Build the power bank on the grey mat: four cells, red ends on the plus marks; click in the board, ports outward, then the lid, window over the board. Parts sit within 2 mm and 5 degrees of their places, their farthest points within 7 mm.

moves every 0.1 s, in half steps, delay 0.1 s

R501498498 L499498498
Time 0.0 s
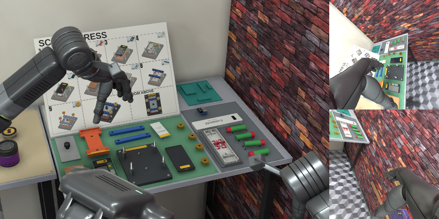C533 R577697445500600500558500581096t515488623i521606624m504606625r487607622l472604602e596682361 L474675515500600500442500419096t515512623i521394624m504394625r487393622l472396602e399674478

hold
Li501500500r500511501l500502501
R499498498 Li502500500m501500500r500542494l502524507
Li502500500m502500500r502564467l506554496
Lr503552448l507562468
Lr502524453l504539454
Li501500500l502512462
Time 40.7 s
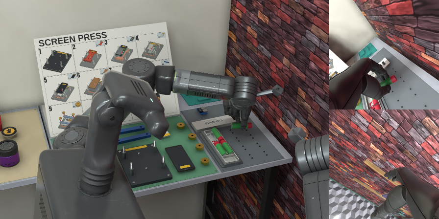C533 R597697449500600500594500534096t515488623i521606624m504606625r487607622l472604602e565682369 L566742597510599504499504400014t515469624i523441626m507441625r490459558l479460552e481690578

L452498493509574498500m499506498r499499499l500499499
L452496493507576498500e387512524
L452498493507576498500e385508515
L452496493507574496500r500499499l500499499e388514508
L450498492506574493500
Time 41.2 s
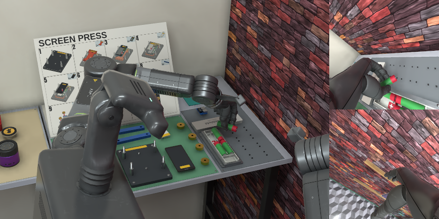C533 R597697449500600500594500534096t515488623i521606624m504606625r487607622l472604602e565682369 L554742596514599503440511421014t515469624i523441626m506441625r490458557l478458551e453693583

L452504495505572495500
L455508496504570495500
L464516496504558495500
L472520496502544494500
L484518498501526496500
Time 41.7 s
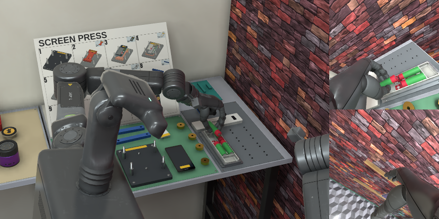C533 R597697449500600500594500534096t515488623i521606624m504606625r487607622l472604602e565682369 L545745595519598498409517462014t515469624i523441626m506441625r490458556l478458551e435697582

L492512498501512498500
L497504497
hold
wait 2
L501498498
hold
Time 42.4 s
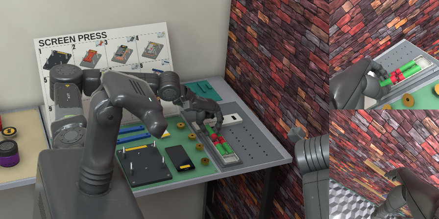C533 R597697449500600500594500534096t515488623i521606624m504606625r487607622l472604602e565682369 L544747595520598497407518467014t515469624i523441626m506441625r490458556l478458551e434698581

L501502496
L501504496
L501504496
hold
L498498499
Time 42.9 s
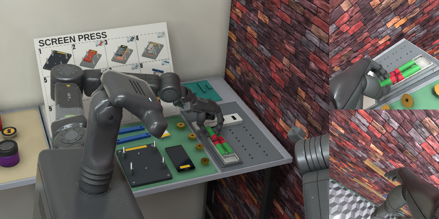C533 R597697449500600500594500534096t515488623i521606624m504606625r487607622l472604602e565682369 L544749595520598497407517467014t515469624i523441626m506441625r490458556l478458551e434698581

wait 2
L499498498t501485496r500499500
hold
L499496498t500493498i500504499m500503499
L499492498t500501500i500501500m500501500r500501500
L501486498499500502500i500499500m500499500
L504476499t500501500i500498500m500498500
L512474501504500509500t500501500i500497500m500497500
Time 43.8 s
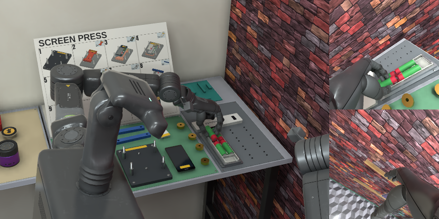C533 R597697449500600500594500534096t515488623i521606624m504606625r487607622l472604602e565682369 L544748595519598496407517467017t515472625i524440626m506440626r490458556l478458551e434698582

L526480505507500519500t500503500i500494500m500494500r500500501l500501501
L529490506509500521500t500507500i500491500m500491500r500502503
L526496505508500517500t500505500r500501506l500501504
L514502502506498510500r500501504l501503505
L504508499r500500503l501502506
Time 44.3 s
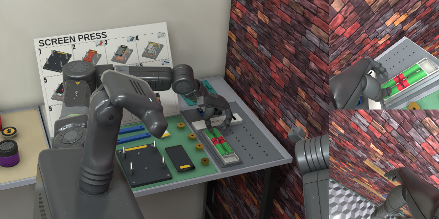C533 R597697449500600500594500534096t515488623i521606624m504606625r487607622l472604602e565682369 L549745597506600501406506468031t515477625i524431626m506430626r490460560l478459553e445695583

L499518498499500502500r500500502
L499522498r500500502l500500503
L499524498r500500502
L499530498t501499500r500500502
L498536499t501498500r500500502e502500501
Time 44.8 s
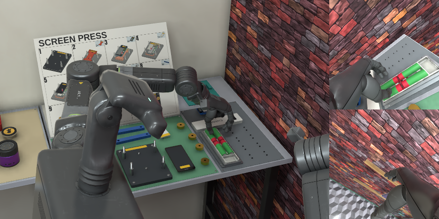C533 R596697448500600500594500534096t515488623i521606624m504606625r487607622l472604602e565682369 L550747596505600501406505468033t514478624i524430626m506430626r490460564l478461559e446696583

L498538501t502498500r500500502
L498540501
Lt504498501
L497538503t505497501
Lt506496501
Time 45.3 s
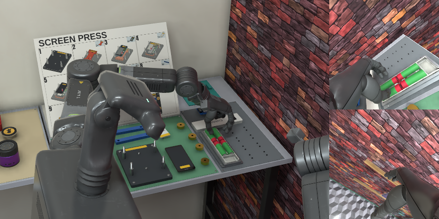C533 R596697448500600500594500534096t515488623i521606624m504606625r487607622l472604602e565682369 L549749596504600501405504468036t512481624i524430626m506430626r490460566l478461559e447695583

L499524504
L499516504t505491500
L499500504t505491500
L501474502t505490500
L502460501t504490500
